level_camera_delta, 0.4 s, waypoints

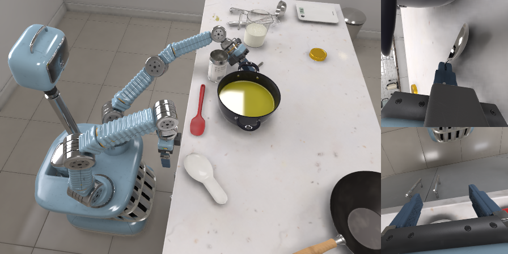R -60 889 513, 0 100 0, 12 0 99, 93. L 297 894 952, 70 56 -45, -48 83 28, 2. Camera 1817, 2 82 58, 100 -2 0

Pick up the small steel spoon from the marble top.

R498458505505477483442 L465436568477485489498
